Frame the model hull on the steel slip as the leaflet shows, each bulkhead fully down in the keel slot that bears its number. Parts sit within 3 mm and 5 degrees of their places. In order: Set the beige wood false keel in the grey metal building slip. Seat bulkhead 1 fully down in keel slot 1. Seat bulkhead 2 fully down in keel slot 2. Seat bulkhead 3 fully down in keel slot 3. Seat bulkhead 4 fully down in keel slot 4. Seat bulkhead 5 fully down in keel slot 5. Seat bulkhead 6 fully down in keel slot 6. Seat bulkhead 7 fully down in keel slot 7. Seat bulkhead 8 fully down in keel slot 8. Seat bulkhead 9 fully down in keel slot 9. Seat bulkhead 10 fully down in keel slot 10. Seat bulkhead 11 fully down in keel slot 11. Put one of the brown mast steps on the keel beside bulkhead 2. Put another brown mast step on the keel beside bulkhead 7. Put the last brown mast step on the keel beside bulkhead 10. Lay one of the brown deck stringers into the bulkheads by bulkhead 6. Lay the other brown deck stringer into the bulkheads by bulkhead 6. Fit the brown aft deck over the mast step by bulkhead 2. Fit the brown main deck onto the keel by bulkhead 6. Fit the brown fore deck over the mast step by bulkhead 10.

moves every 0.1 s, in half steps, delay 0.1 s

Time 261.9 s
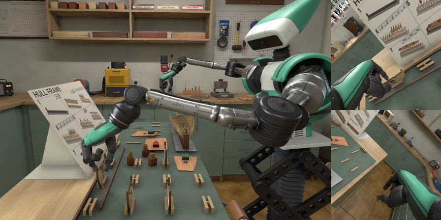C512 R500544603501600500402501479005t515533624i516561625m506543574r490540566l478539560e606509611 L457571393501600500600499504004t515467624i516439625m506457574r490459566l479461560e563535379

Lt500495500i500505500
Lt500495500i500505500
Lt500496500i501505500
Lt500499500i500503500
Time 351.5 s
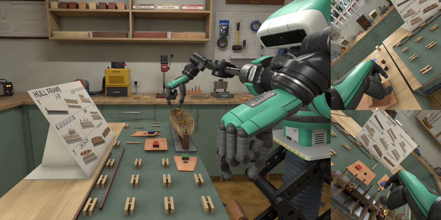C512 R511547497499600501402499482012t515528624i516566626m507543574r490540566l479540559e578508577 L532545333500600501600500503013t515473624i515433626m507457574r490460566l478460559e637520332

hold
hold
hold
hold
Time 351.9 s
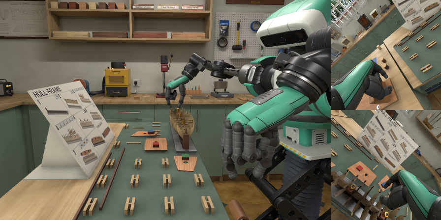C512 R510547498499600500402499482012t515528624i516566626m507543574r490540566l479540559e577508577 L532544335501600500600499503013t515473624i515433626m507457574r490460566l478460559e637520331

hold
hold
hold
hold
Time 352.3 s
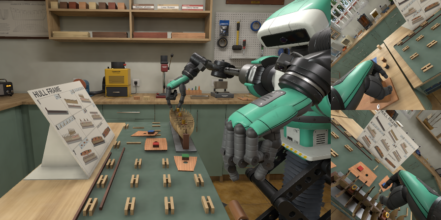C512 R511547498499600500402499482012t515528624i516566626m507543574r490540566l479540559e577508576 L532544334501600500600499503013t515473624i515433626m507457574r490460566l478460559e637520331

hold
hold
Rt500495501i499506501
Rt500484503i499519502
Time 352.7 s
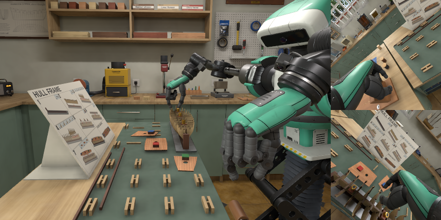C512 R511547498499600500402499482012t515528624i515566626m507543574r490540566l479540559e577508577 L532544334501600500600499503013t515473624i515433626m507457574r490460566l478460559e637520331

Rt499471501i499531500
Rt500468498i500530497
Rt500476496i501519496
hold
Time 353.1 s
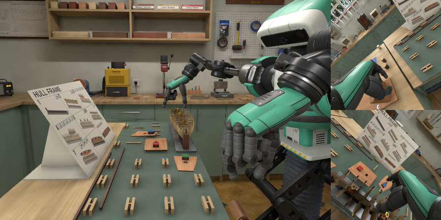C512 R511547498499600500402499482062t515495625i515601625m507544574r490540566l479540559e577508577 L532544334501600500600499503013t515473624i515433626m507457574r490460566l478460559e637520331

hold
hold
R494502495t500508502i500497501 L491502508t500498500i500504500
R486506487t501514502i500492502 L478508520501500502500t500495500i500506500
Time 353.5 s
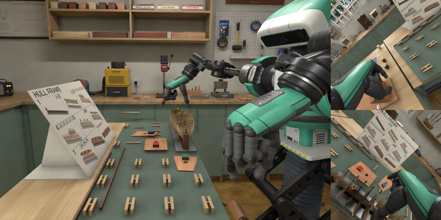C512 R510547498499600500402499482072t515488623i515605624m507544574r490540566l479540559e577508577 L532544334501600500600499503012t515473624i515433626m507457574r490460566l478460559e637520331

R472514478500502500500t501515500i500489501 L455516536504500502500
R460518467500504500500t500511496i500488499 L436522552504500502500t500499500i501504499
R450524459500504500500t500509490i500489493 L419526566504498502500t500495499i501507498m500500499r500500499l501500499
R446526454498504501500t500511484i500488486 L412530573505498504500t500499500i500499500m500500501r500500501l501500500
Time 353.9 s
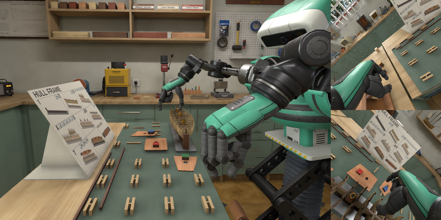C512 R505550492499600500401499484046t515506622i515590624m507544574r490540566l479540559e572508573 L523548342500600502600500503005t515469624i516440625m507457574r490460566l478460559e631517330

R444526454499504503500t501509486i501489484 L412530576506498505500m500500501r500500501
R445526453499506503500t501511492i501490490 L412530576506500505500i499497501
R445526453t501510497i501490496e452498448 L412530576505500507500
R446526454498504501500t501512499i501490499 L410530574505498507500e410482521
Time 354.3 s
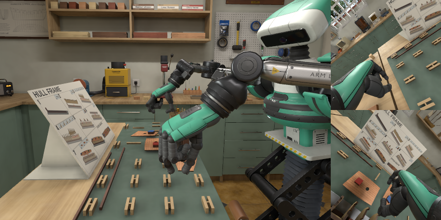C512 R494555483499600500401499487025t517520607i516575608m507544574r490540566l479540559e561509563 L505554357497600507600502503004t515467624i515439626m507457575r490460566l479461559e615512331

R445526456499504503500i502488500 L410530574506498505500e410480528
R445530456499506503500i500495500 L410528574506498505500
R448534456t500503500i500495500 L412530576506500505500
R449538458498504501500t500499501i500499500 L412530576505500507500
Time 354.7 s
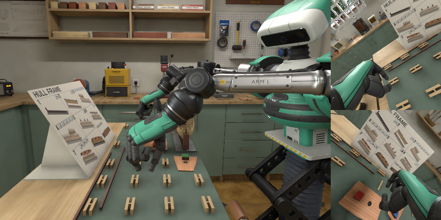C512 R483561474498600500401498490009t518530606i518564608m507544574r490540566l479540559e552509552 L487560372495599511600505504004t515467624i515439626m507457575r490460566l479461559e596509336

R449538458499504503500t500497499i501495498m500500499r500500499 L410530574505498507500
R449538458499504503500t500501500i500499500m499500500r499500500 L414530572505498507500
R450538457499504503500t500501500r499500500 L424532562e429510559
R449538458498504501500t500503499i500498499m500500499r500500499l500500499 L441530548503500505500e445510550
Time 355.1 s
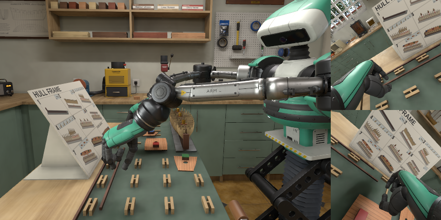C512 R472569465498600500400498492007t517530606i518561607m506543574r490540566l479540559e546513540 L470567387492599514600507505004t515467624i515439626m507457575r490460566l479461559e578510347

R452538458500504500500t500503500i500500501m500500501r501500500l500499501 L463524528
R454534461499504503500t500502500i500498500m501500500l500499500 L482516513
R464534466499504503500i500501501m500500501r500500501l500500501
R472532478i500501500 L500502500
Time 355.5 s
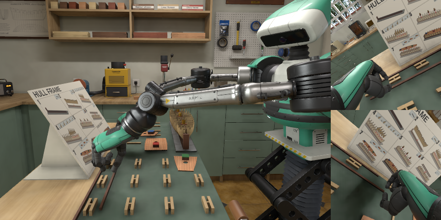C512 R463577457498600500400498495004t517532606i518560608m506543574r490540566l479539559e542518527 L463572393491598515600508505004t515467624i515439626m507457575r490460566l479461559e570512354

R485524489
R493516497
hold
hold
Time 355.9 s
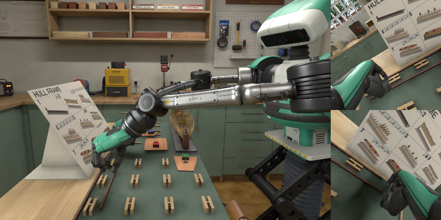C512 R460581455498600500400498496004t517533606i518561608m506543574r490540566l478539560e542521521 L463572393490598515599509505004t515467624i515439626m507457575r490460566l479461559e570512355

hold
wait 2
R502504499 L500502500
R502508499 L502506499502500499500
R503518498500502500500 L503514501
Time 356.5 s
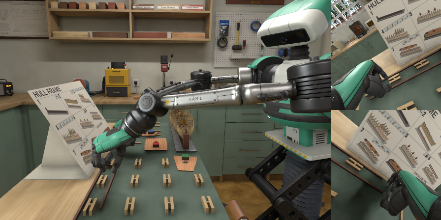C512 R460582455497600499400497496005t517533606i518561608m506543574r490540566l478539560e542521521 L463572393490598515599509505004t515467624i515439626m507457575r490460566l479461559e570513355

R501524497 L503518501502498499500
R501522497e500504493 L503522501
R500514500501500502500 L503522501
R501506502 L503518501
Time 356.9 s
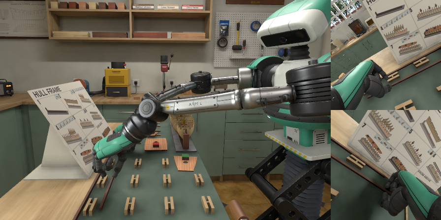C512 R460586454497600500400497497005t517533606i518561608m506543574r490540566l478539560e542523520 L464576393491598516599508506004t515467624i515439626m507457575r490460566l479461559e570514355

L500512500
hold
hold
R500500500 L501500502
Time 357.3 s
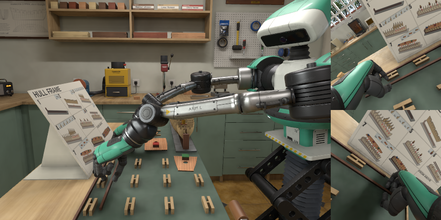C512 R460586454497600500400497497004t517533606i518561608m506543574r490540566l478539560e542523520 L464578393491598516599508506004t515467624i515439626m507457575r490460566l479461559e570515355

Rt500500501
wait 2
Rt500502500i500497500
Rt500504500i500495500
Rt500504500i500495500
Rt500503500i501495500
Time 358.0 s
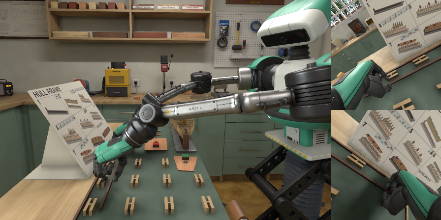C512 R460586454497600500400497497000t517535606i518558608m506543574r490540566l478539560e542523519 L464578393491598516599508506004t515467624i515439626m507457575r490460566l479461559e570515355

Ri501495500
Rt500502500i500497500
Rt500499499i500499499
Rt501502497i501497497m500500497r500500497l501500498
Rt501503497i501496497
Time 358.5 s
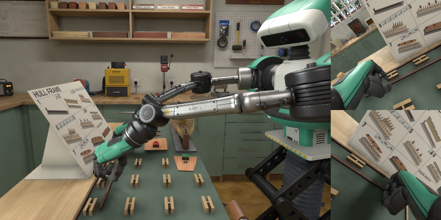C512 R460586454497600500400497497000t517536606i519555608m506543574r490540566l478539560e542523519 L464578393491598516599508506004t515467624i515439626m507457575r490460566l479461559e570515355

R502494499502500499500m500500497r500500497l501500497
R502486499504500499500t500504499i500496499m500500497r500500497
R501474497507500500500m500500497r500500497l501500497
R501466497510500500500m500500497r500500497
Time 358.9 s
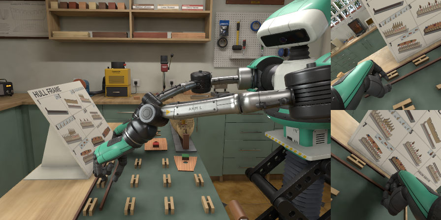C512 R460584454497600503400497497000t518537606i519554608m506543569r490540561l479539556e541521519 L464578393491598516599508506004t515467624i515439626m507457575r490460566l479461559e570515355

R501460494513500501500t500505498i501495498m500500497r500500497l500500498
R501458494514500500500m500500497r500501497l500500498
R501458494514500500500
R501462497513500501500i501495497m500500497r500501498l500501498
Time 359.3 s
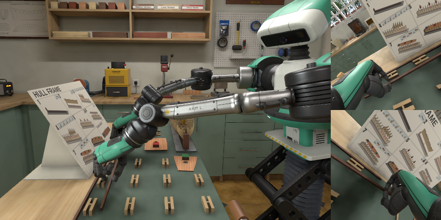C512 R460577454497599510400497496000t518537606i519554608m506544566r490540558l479539553e541518516 L464578393491598516599508506004t515467624i515439626m507457575r490460566l479461559e570515355

R501470497510500500500
R499480498507500500500
Rm500502499r499501499l500501499
hold
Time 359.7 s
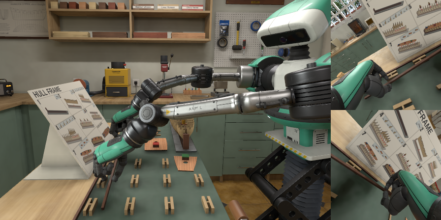C512 R460572453497599517400497496000t518537606i519554608m506544563r490541557l479540552e541516513 L464578393491598516599508506004t515467624i515439626m507457575r490460566l479461559e570515355

hold
Rr500502499l500501500 Lt500497500i501504500
Lt500495500i501506500
Li501506500
Lt500496500i501506500
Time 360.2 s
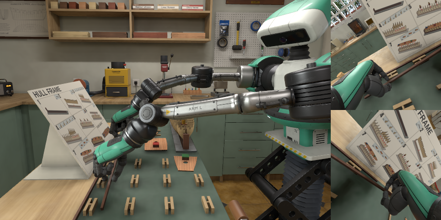C512 R460572453497599517400497496000t518537606i519554608m506545563r490543556l478542551e541515512 L464578393491598516599508506000t515464624i516444626m507457575r490460566l479461559e570515355

Lt499500500
Lt500495498i501506497m500500499r500500499
Lt501491497i501510496m500500497r500500497l500500497
Lt501489496i501509496
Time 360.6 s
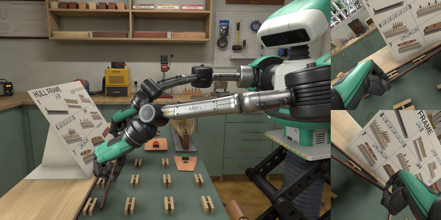C512 R460572453497599517400497496000t518537606i519554608m506545563r490543556l478542551e541515512 L464578393491598516599508506000t515464624i517447626m507457574r490460566l479461559e570515355

R501498502 L500498500m500500497r500500497
R501492502 L500492500m500500497r500500497l500500498
R500486500 L500488500i502510496m500500497r500500497l501500498
R500484500 L500484500m500500497r500500497l501499498
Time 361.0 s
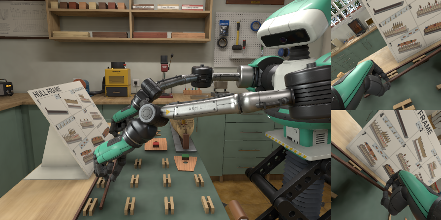C512 R460572453497599517400497496000t518537606i519554608m506545563r490543556l478542551e541515513 L464578393491598516599508506000t515462624i516446625m507457570r490460562l479460556e570515355

R502486499 L502484499m500500497r500500497l500499498
R503490501 L500488500
Li501510497m500500497r500499497l500500498
hold
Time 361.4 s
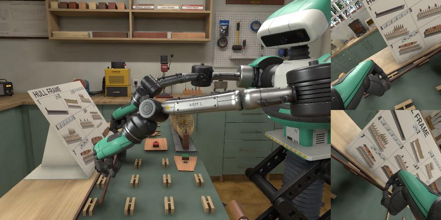C512 R460569453497599517400497496000t518537606i519554608m506545563r490543556l478542551e541514513 L464575393491598516599508506000t515462624i517446625m507457567r490460559l479459553e570514354

hold
R500500500 Lm500499498r499499499l500499499
R501496502 L504496502
R505488507e500490510 L505488507
R512480521498500501500e501482533 L512478521m500499499r500498499
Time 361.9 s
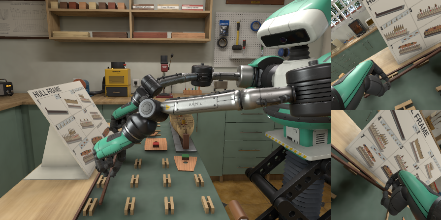C512 R460569453497599517400497496000t518537606i519554608m506545563r490543556l478542551e541514513 L464575393491598516599508506000t515463624i516446626m507456563r490458556l478459551e570514354

R522476543e505478560 L521470541
R535474568496500501500 L534468566497500499500
R547478589494500499500 L544470588494500499500e497472507
R553486602494500499500 L552476603494502499500e492472513
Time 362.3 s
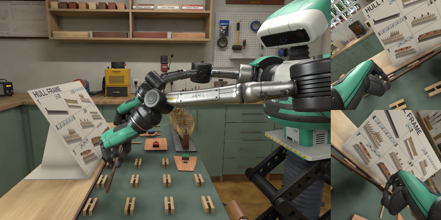C512 R464565461496599516400496496000t518537606i519554608m506545563r490543556l478542551e542510524 L467570400491598516599508506000t515463624i516446626m507455562r490457556l478458551e571511354

R554488606494500499500 L554474606494502499500e488472518
R555488603494500499500 L554476606494500499500e484478523
R555488603495500496500 L556476605494500499500e478478532
R556488605495500496500 L554476606e476476539
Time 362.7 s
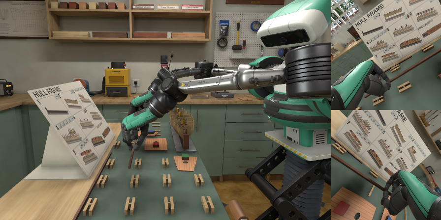C512 R476562483495599511400496496000t517537606i519554608m506545563r490543556l478542551e553509553 L479565423491599511599508506000t515463624i516446626m507455562r490457556l478459551e568505359

R556486605496500498500 L554474606496500498500
R557488604496500498500 L554478606494500499500
R555488603496500498500 L554476606494500499500
R556488605493500497500 L554476606494502499500e471476567
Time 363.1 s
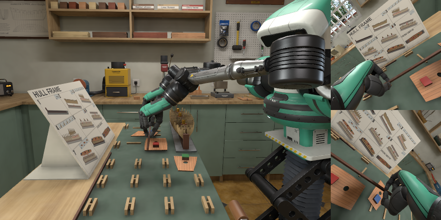C512 R487559504496600508400496497000t517537606i519554608m506545563r490543556l478542551e569511571 L490560443491599508599509505000t515462624i516446626m507455562r490457556l478459551e562501369

R556488605 L554476606e474470571
R556488605494498499500t502505498 L554476606496500501500
R555490603494498499500 L554476606496500501500
R555494603 L554480606494500499500
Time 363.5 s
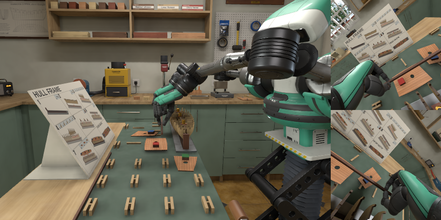C512 R497557525496600504400496496000t518537606i519554608m506545563r490543556l478542551e590514583 L501556464491599504599509505000t515462624i516446626m507455562r490457556l478459551e557496384

R555498603496500498500 L554486606494500499500
R552504596496500498500 L551494598t503491497i502510496e492488593
R544512581496500498500e585518510 L544502584497500499500
R533518558497500499500e561514504 L531510559497500499500
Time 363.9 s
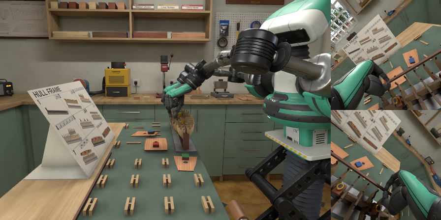C512 R507557543497600501400497496000t518537606i519554608m506545563r490543556l478542551e606516587 L510554481491600501600509505000t515463624i516447626m507455562r490457556l478459551e555495398

R517526532e533512502 L517522535
R506522513e513504501 L506520515
R501518502 L501518504
R499508498 L500510500
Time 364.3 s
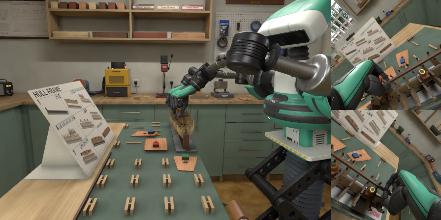C512 R511561551497600500400497496000t518537606i519554608m506545563r490543556l478542551e615519587 L514557489491600499600509505000t515463624i517447625m507455562r490457556l478459551e554496406

hold
hold
L498500501
R499500498
hold
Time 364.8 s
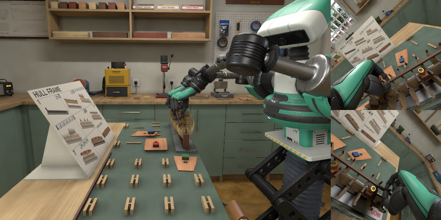C512 R511562551497600500400497497000t518537606i519554608m506545563r490543556l478542551e615519587 L515558490491600500600509505000t515463624i517447625m507455562r490457556l478459551e554496406

hold
R501502497501498497500 L502500499501500497500
R499502496 L502504499502500496500
R497504495501498494500 L502508496503498493500
R495504493503498493500 L502510496503498493500
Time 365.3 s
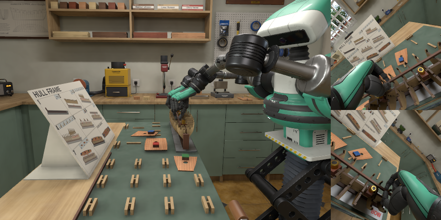C512 R511563551498600500400498496000t518537606i519554608m506545563r490543556l478542551e614518587 L515559489493600500600507505000t515463624i517447625m507455562r490457556l478459551e554497406

R497506492503498493500 L501510497
R498508494 L499510498
R501508497 L500508500502500499500
R499506498 L500506500
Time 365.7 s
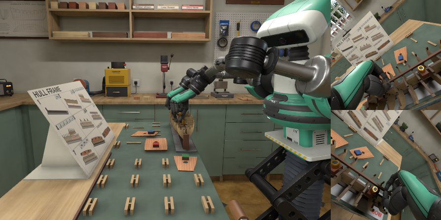C512 R511564550502600501400502495000t518537606i519554608m506545563r490543556l478542551e612518587 L515561489496600501600504506000t515463624i517447626m507455562r490457556l478459551e554498406

R499504498
hold
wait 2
Lt503491498
hold
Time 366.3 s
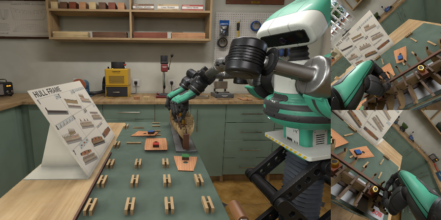C512 R511565550502600501400502495000t518537606i519554608m506545563r490543556l478542551e612518587 L515561489496600501600504506000t515463624i517447626m507455562r490457556l478459551e553498405

hold
hold
Lt503493498i501507498
L500496500t501498499i500502499
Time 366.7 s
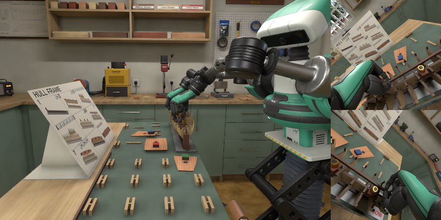C512 R511565550502600501400502495000t518537606i519554608m506545563r490543556l478542551e612518587 L515561489496600501600504506000t515463624i517446626m507455562r490457556l478459551e553498405

L500490500498502501500t500501500i500500499
L502484499t500502500i500499500
L506480498498504501500t500502500i500498500
L510480498499504498500t500502500i500498500
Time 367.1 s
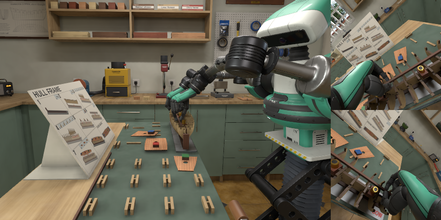C512 R511565550502600501400502495000t518537606i519554608m506545563r490543556l478542551e612518587 L516559489495600501600505505000t515465624i516444626m507455562r490457556l478459551e554498405

L514486500498502494500t500503500i500497500
L517498500498500490500t500501500i499496500m500500502r500501502l501502502e502492503
L513508501499500491500m500503505r500502506l500502505
L507514500m500502508r500502504l500502505
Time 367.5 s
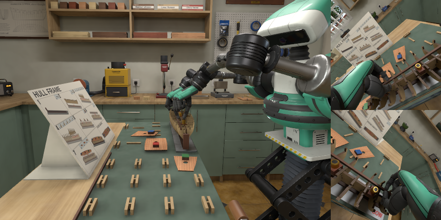C512 R511565550502600501400502495000t518537606i519554608m506545563r490543556l478542551e612518587 L519558489500600500600500504004t515467624i516441625m507455564r490458557l479460552e554496405

L502516499m500500504r500503504l500500502
L499512498m500500502r500502504l501500502
R500500500 Lm500500502
hold
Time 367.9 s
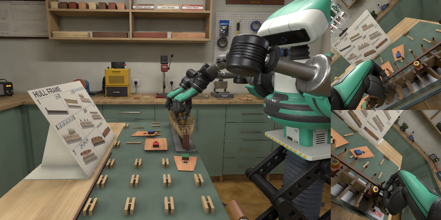C512 R511565550502600501400502495000t518537606i519554608m506545563r490543556l478542551e612517587 L519560489500600500600500504003t515467624i516441625m507457570r490461563l479461557e554497405

Lm499500502r500499501l500500502
Li500499500m499500502r500499501
Lm500500502r500499501
Li500498500m500500502
Li500498501
hold
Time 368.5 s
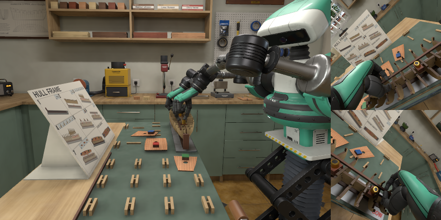C512 R511565550502600501400502495000t518537606i519554608m506545563r490543556l478542551e612517587 L519560489500600500600500504003t515467624i516440625m506457574r490460565l479461559e554497405

Li499498501
Rt500502499i500497498
R500498500t500499500i500499500
R500494500i500501500
R503488501498500501500t500498500i500502500
R506484501t500496500i500505500m500500501r500499501l500500501 L500502500
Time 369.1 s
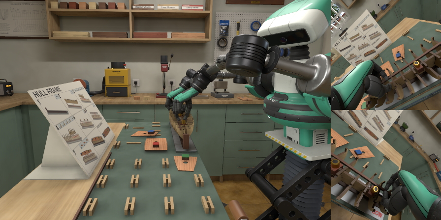C512 R511565550502600501400502495000t518536606i519554608m506545563r490543556l478542551e612517587 L519560489500600500600500504003t515467624i515439626m506457574r490460565l479461559e554497405

R511482502497502499500i500506500m500499505r500499502l500500502
R514486503498502494500t499499501i499504500m500499506r500498506l501498505
R517494500498502490500m500500506r500499504l500499503 Li500501500
R514504500500500490500t500501500m500500505l501498505
